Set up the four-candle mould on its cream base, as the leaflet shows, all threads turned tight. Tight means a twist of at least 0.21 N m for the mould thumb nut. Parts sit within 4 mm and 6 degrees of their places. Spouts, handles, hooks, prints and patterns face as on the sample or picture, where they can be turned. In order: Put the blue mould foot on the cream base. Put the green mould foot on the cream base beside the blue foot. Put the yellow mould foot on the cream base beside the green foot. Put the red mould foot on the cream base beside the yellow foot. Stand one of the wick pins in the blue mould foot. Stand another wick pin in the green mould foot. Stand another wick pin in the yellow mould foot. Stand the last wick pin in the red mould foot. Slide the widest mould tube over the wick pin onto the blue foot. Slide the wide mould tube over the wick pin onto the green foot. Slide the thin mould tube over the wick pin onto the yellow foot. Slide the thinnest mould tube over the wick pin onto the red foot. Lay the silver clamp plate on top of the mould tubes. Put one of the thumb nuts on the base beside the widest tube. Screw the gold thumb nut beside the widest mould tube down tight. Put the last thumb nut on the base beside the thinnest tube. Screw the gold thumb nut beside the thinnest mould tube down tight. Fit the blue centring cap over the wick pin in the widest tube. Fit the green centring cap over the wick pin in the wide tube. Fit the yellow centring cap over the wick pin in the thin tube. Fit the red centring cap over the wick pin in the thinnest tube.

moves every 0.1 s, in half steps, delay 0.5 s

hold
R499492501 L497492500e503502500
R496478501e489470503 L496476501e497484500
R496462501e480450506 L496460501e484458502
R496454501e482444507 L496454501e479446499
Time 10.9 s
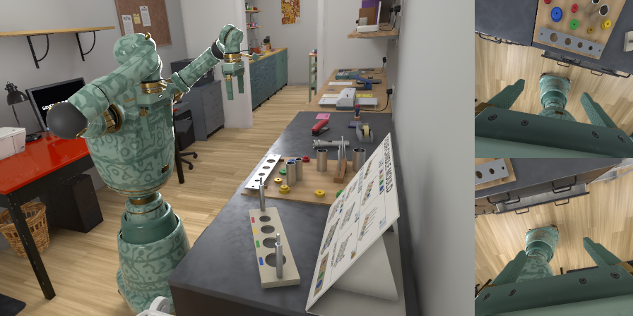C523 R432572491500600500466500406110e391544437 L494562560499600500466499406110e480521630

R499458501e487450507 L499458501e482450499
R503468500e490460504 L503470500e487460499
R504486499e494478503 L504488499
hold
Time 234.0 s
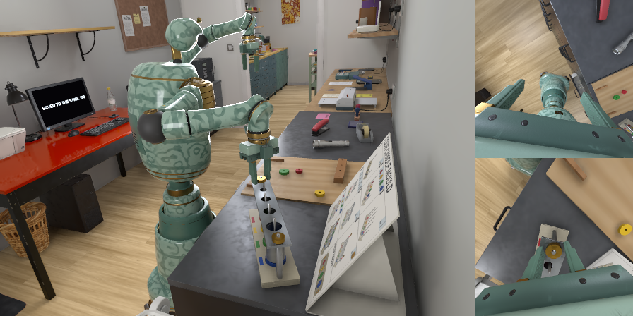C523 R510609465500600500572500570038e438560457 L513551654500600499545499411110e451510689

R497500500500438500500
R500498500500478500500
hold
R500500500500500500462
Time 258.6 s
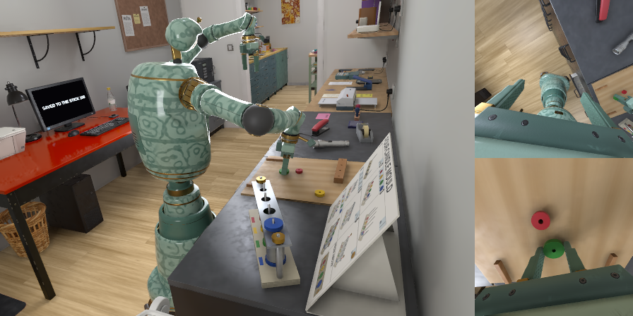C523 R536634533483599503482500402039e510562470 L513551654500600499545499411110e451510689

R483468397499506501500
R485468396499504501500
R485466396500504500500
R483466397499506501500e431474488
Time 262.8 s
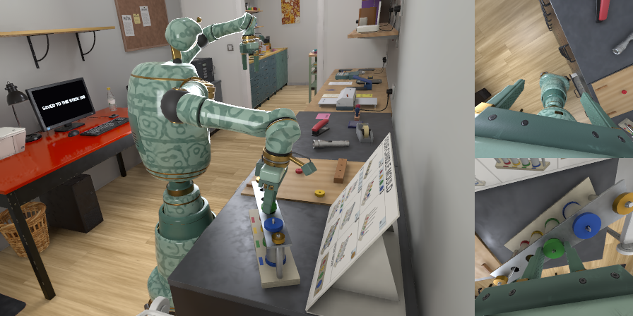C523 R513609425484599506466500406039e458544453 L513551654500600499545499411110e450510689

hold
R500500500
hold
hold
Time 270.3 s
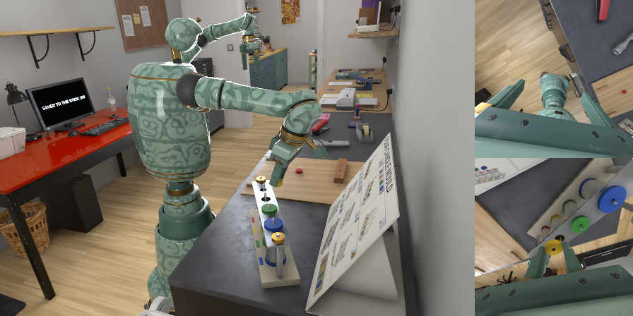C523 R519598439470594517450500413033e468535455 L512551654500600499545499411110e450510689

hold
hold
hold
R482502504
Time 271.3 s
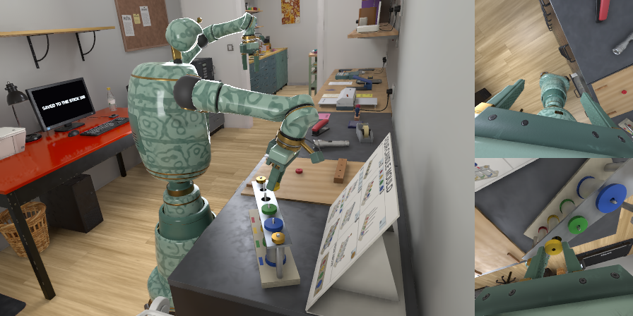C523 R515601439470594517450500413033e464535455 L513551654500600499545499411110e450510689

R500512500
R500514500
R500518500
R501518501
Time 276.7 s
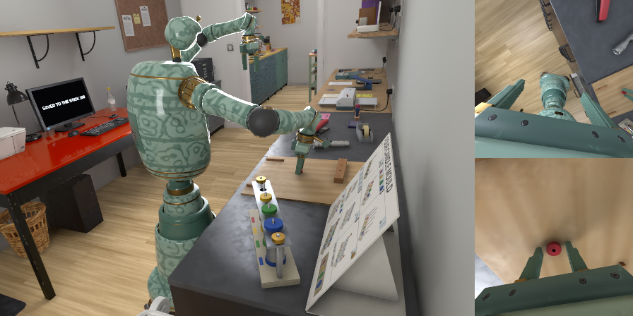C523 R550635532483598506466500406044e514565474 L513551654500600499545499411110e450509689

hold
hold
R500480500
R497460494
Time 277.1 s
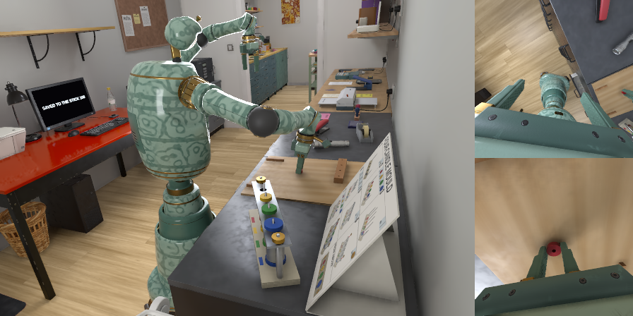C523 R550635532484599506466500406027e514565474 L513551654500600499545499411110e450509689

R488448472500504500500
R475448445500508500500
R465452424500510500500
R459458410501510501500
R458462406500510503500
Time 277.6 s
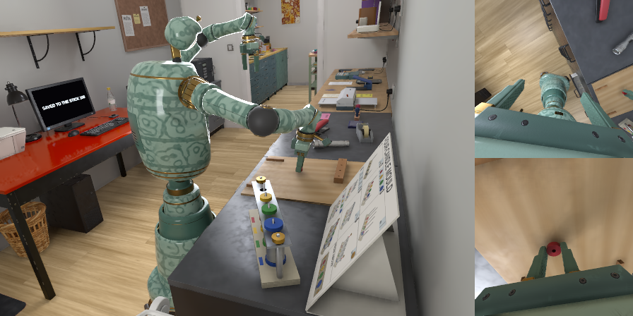C523 R550632532484599506466500406027e514565474 L513551654500600499545499411110e450509689

R457462404499512501500e415446461
R457462404499512501500e409450467
R458462403500512500500e409456476
R458462403499512501500
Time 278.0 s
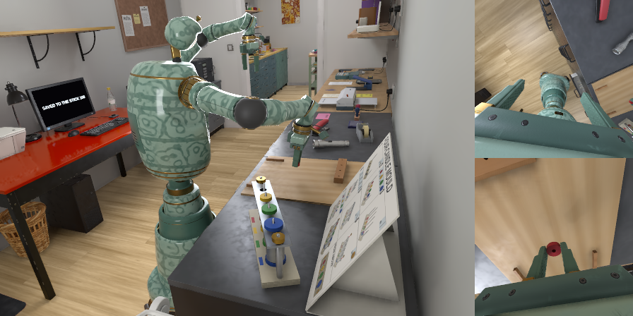C523 R544621516485599508459501409027e500552463 L513551654500600499545499411110e450509689

R459460404499512501500
R457462404499512501500
R457462404500512500500e428476499
R459460404500512500500e436484502
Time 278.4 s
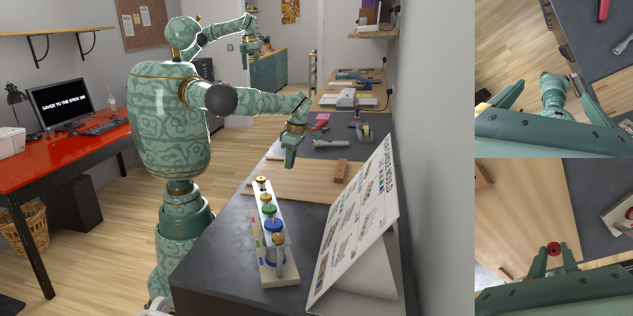C523 R534613495486599509451501413027e481540456 L513551654500600499545499411110e450509689

R459464404499512501500e445484505
R462474413499512501500e458488506
R467486425499510501500e469496503
R480502455499506501500
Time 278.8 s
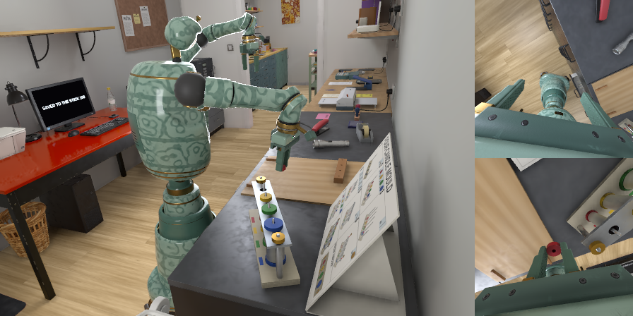C523 R525604474486599510443501418027e464533455 L513551654500600499545499411110e450509689

R493514485
R500512500
R501504501
hold
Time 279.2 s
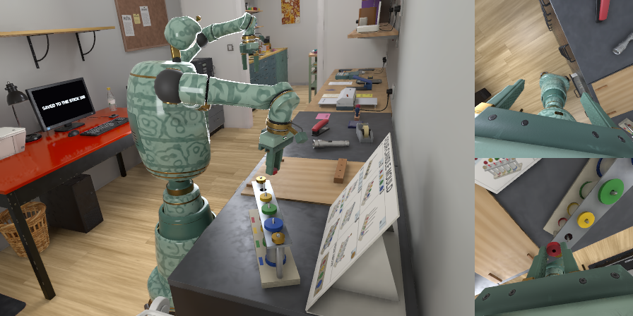C523 R517599455487598511436500423027e454531456 L513551654500600499545499411110e450509689

hold
hold
hold
hold
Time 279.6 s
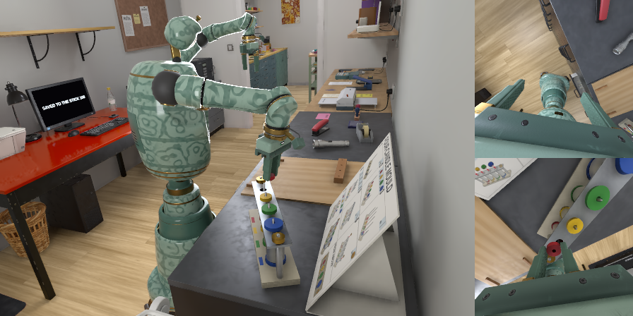C523 R517601453486598511436500423027e453532456 L513551654500600499545499411110e450509689

R486502503
R472504506
R475506506
R484508504
R493510501
R499512499
R499512499
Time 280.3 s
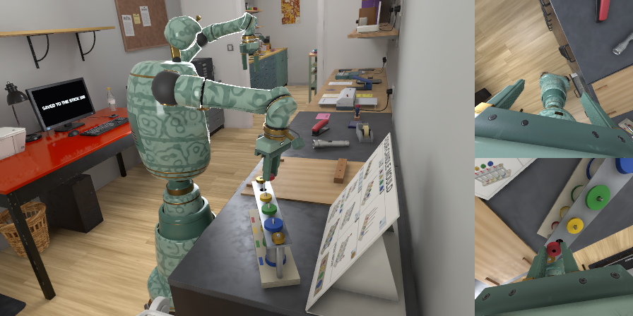C523 R515601454487598511436500424027e451532456 L513551654500600499545499411110e450509689

R499512499
R496514499
R494516497e494514497
R494516497
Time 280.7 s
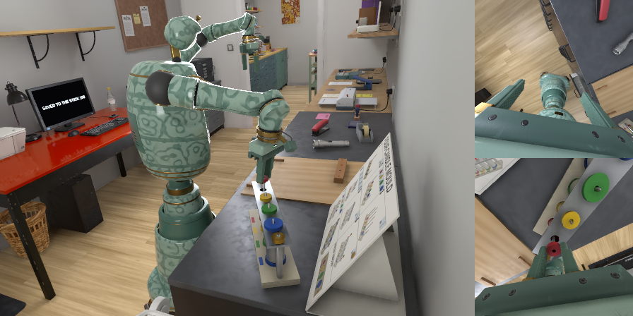C523 R512603454486598511436500424027e449532456 L513551654500600499545499411110e450509689

R496514499
R499514499
R500512500
R500508500
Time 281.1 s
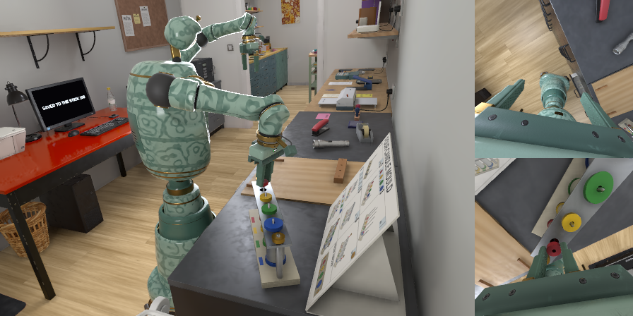C523 R511606454486598511436500424027e449533456 L513551654500600499545499411110e450509689

hold
hold
hold
R500502500500500500511
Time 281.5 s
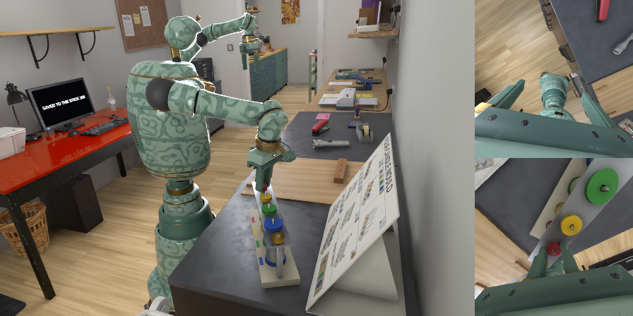C523 R511610454487598511436500423027e449536455 L513551654500600499545499411110e450509689

hold
hold
hold
hold
hold
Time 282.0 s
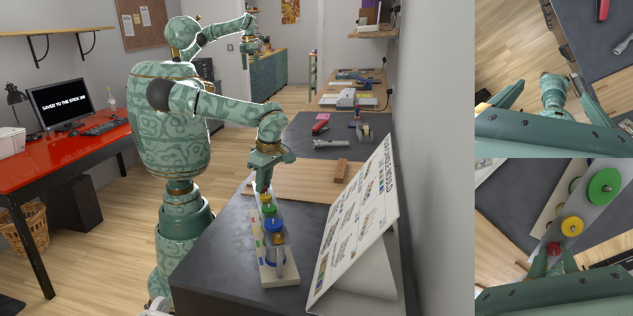C523 R511610454487598511436500423027e449536455 L512551654500600499545499411110e450509689

R500478500500500500503
R500452503500500500510
R504428510e493468510
R510418521500500500512e500464511
R523428542e516462510
R536448563500500500512e530466507
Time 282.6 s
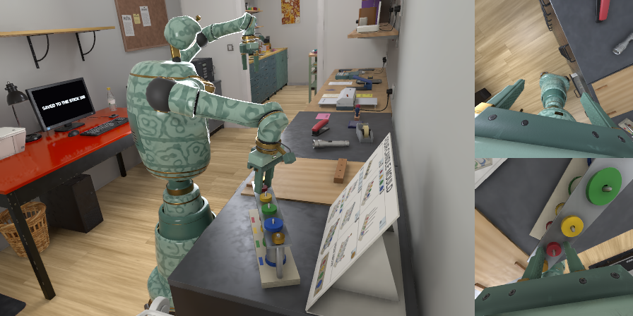C523 R511610454486598511436500423038e449535456 L513551654500600499545499411110e450509689

R543466579e541476504
R545478583500500500512e550484501
R545482583e555490501
R543484579503500500506
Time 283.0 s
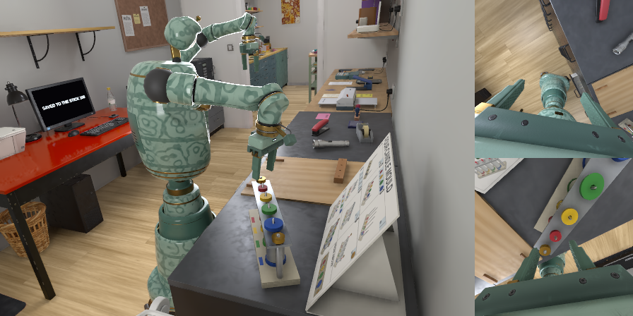C523 R512596456487599511436500423059e448529457 L512551654500600499545499411110e450509689

R535486565
R526490548
R513494524
hold
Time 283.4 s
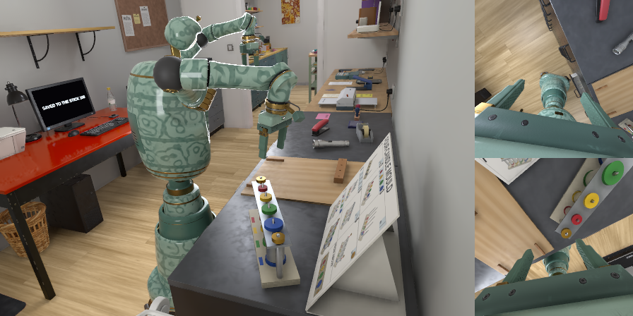C523 R522587474487599510436499423083e460522458 L513551654500600499545499411110e450509689

hold
R499500499
hold
hold
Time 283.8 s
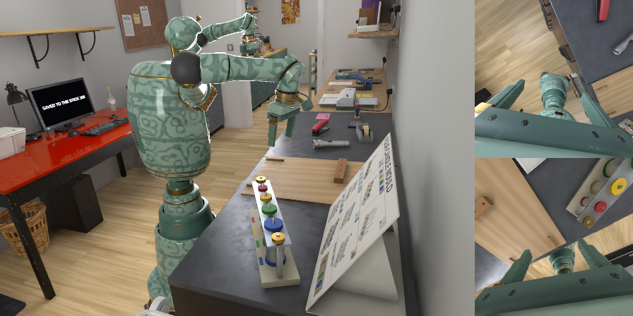C523 R528585486486598511436499423089e467521459 L513551654500600499545499411110e450509689

hold
hold
hold
hold
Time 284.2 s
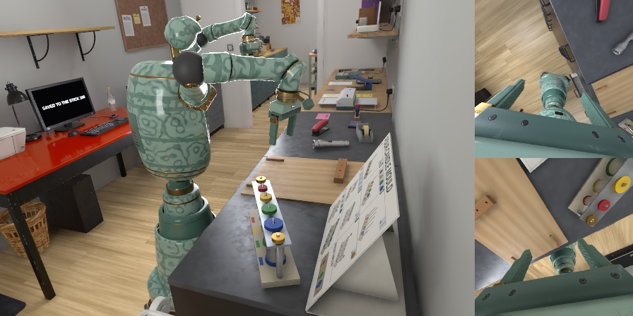C523 R529585487486598511436500423089e468521459 L513551654500600499545499411110e450509689

hold
hold
hold
hold
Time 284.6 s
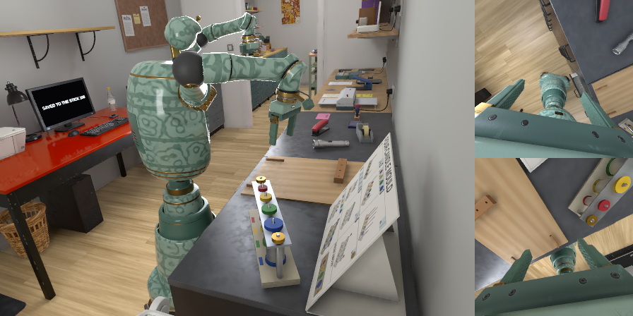C523 R529585487486598511436500423089e468521459 L513551654500600499545499411110e450509689

hold
hold
hold
hold
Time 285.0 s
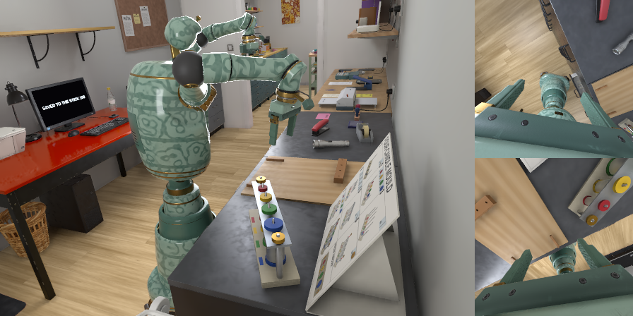C523 R529585487486598511436500423089e468521459 L513551654500600499545499411110e450509689

done
